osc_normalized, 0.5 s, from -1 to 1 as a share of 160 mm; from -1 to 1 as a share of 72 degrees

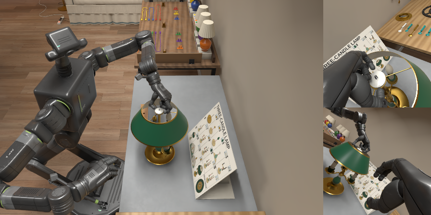R 332 -374 340, 35 54 -76, 41 64 65, 49, tips 15 15 124, 24 79 125, 6 78 125, -10 40 66, -22 39 60. L 456 -21 335, -11 -34 -93, -92 38 -3, 30, tips 16 -16 107, 16 -78 108, 6 -44 73, -10 -42 64, -21 -39 58. Base. Camera 612 -890 1197, -12 72 -69, 99 16 0

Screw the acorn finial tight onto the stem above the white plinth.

[0.000, 0.000, 0.000, 0.000, 0.000, 0.000, -0.02, 0.000, 0.000, 0.000, 0.000, 0.000, 0.000, 0.000, 0.000, 0.000, 0.000, 0.000, 0.000, 0.000, 0.000, 0.000, 0.001, 0.000, 0.056, 0.000, 0.000, 0.000, 0.22, -0.007, 0.028, 0.038, -0.006, -0.037, 0.043, 0.000, -0.001, 0.008, 0.000, 0.005, 0.011, -0.003, -0.001, 0.010, 0.000, 0.000, 0.000]
